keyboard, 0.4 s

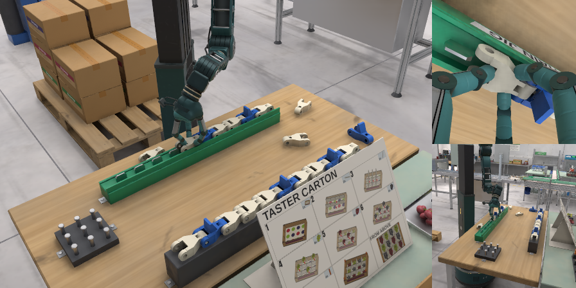R -116 843 1174, -3 100 -2, 80 4 60, 27, tips 0 -21 152, 19 11 152, -19 11 152. Base. Camera 921, -2 59 81, 100 4 0

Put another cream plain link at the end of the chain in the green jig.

> f2 z4 thumb 0 -16 6 index 18 11 9 middle -18 10 8
